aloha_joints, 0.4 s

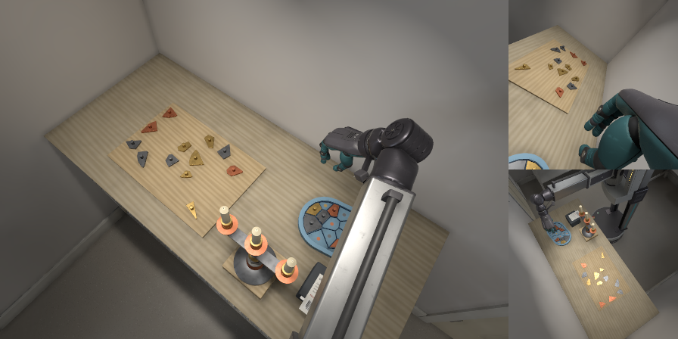R joints -21 104 273 34 -89 -65, 714 380 314, 0 0 -100, -1 100 0, 20, tips 15 30 122, 24 65 123, 7 66 123, -8 31 78, -18 32 70. Torso joints 695. Base. Camera 307 217 971, 32 37 -87, 76 -65 1
[-0.374, 1.811, 0.273, 0.596, -1.551, -1.136, 0.21, 0.015, 0.030, 0.122, 0.024, 0.065, 0.123, 0.007, 0.066, 0.123, -0.008, 0.031, 0.078, -0.018, 0.032, 0.070, 0.695, 0.000, 0.000, 0.000]

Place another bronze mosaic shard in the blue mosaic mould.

[-0.428, 1.873, 0.279, 0.588, -1.587, -1.076, 0.22, 0.015, 0.030, 0.122, 0.024, 0.065, 0.123, 0.007, 0.066, 0.123, -0.008, 0.031, 0.077, -0.017, 0.032, 0.071, 0.695, 0.000, 0.000, 0.000]
